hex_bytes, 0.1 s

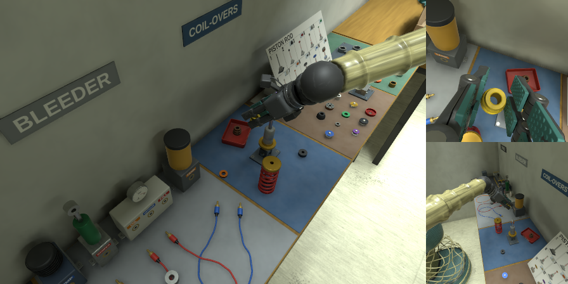R 112 553 598, -49 77 40, 63 0 77, 32. Camera 818, -1 74 67, 100 1 0

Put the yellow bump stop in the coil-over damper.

8069197FA7D081D84CFFF
